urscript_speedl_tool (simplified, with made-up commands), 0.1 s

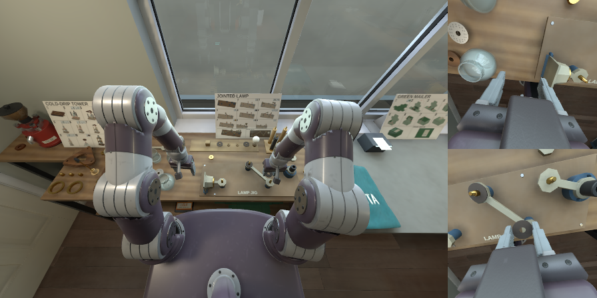R 233 697 348, 0 100 9, 100 0 0, 40. L -188 669 341, -1 100 -1, 100 1 -8, 68. Base. Head 0 54. Camera 821, 0 81 58, 100 0 0

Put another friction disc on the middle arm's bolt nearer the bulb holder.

right: speedl(in_tool([-0.028, 0.019, 0.017, 0.00, 0.00, 0.00]), a=5)
right: rq_move(174)
left: speedl(in_tool([0.000, 0.000, 0.000, 0.00, 0.00, 0.00]), a=5)
left: rq_move(71)
set_base([0.000, 0.000, 0.00])
set_head([0.00, 0.00])
